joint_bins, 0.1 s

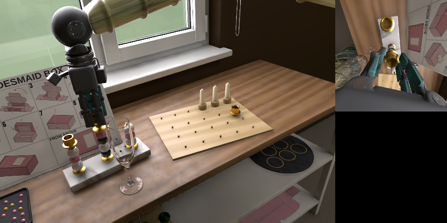R joints 102 14 76 88 102 79 -158, 758 122 942, 0 0 -100, 76 -65 0, 37. Torso joints 612. Camera 207 423 1286, 59 -62 -51, -75 -65 -8

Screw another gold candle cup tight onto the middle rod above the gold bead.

128 128 128 128 128 128 128 26 128
